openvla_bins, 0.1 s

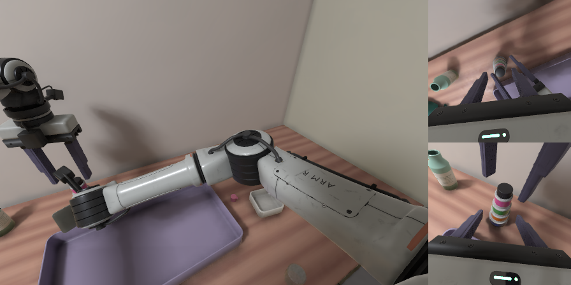R -368 179 528, -58 24 78, 66 -42 62, 90. L -382 89 478, 0 83 56, 98 -13 18, 65. Base. Camera 483, 0 -83 -56

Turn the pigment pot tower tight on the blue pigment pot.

137 121 113 128 128 128 180 128 117 118 128 128 128 130 128 128 128
